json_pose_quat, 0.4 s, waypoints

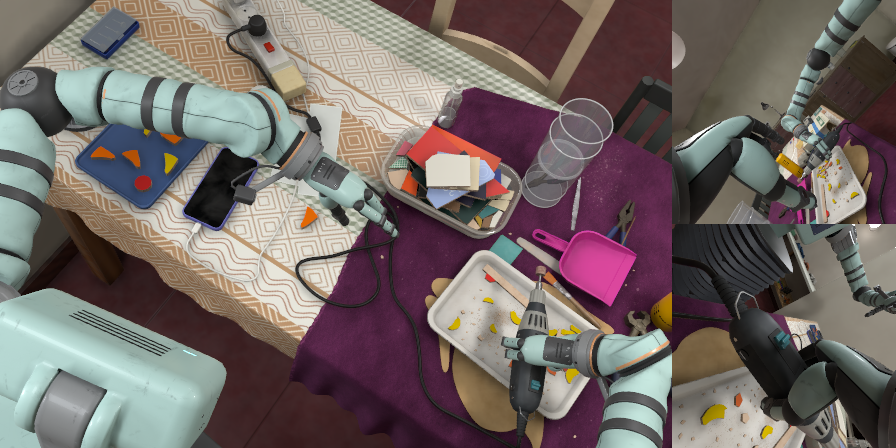R 592 -279 82, 18 21 -96, -47 88 10, 24, tips 15 16 103, 18 52 103, 4 54 105. L 521 -9 274, 15 -50 -85, -12 85 -52, 49, tips 13 2 105, 13 -81 105, 5 -37 62. Base. Camera 126 -202 1155, 38 23 -90, 63 -77 7
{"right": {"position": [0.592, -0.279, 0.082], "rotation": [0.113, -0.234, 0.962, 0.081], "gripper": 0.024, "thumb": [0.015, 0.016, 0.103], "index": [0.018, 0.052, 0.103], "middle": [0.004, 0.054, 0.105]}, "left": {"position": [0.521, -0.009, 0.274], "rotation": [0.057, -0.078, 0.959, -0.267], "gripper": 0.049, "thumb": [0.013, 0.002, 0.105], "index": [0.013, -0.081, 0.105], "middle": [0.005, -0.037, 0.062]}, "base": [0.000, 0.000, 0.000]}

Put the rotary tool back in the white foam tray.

{"right": {"position": [0.592, -0.279, 0.068], "rotation": [0.114, -0.234, 0.962, 0.078], "gripper": 0.009, "thumb": [0.015, 0.023, 0.102], "index": [0.017, 0.047, 0.102], "middle": [0.004, 0.053, 0.105]}, "left": {"rotation": [0.057, -0.078, 0.959, -0.268]}}
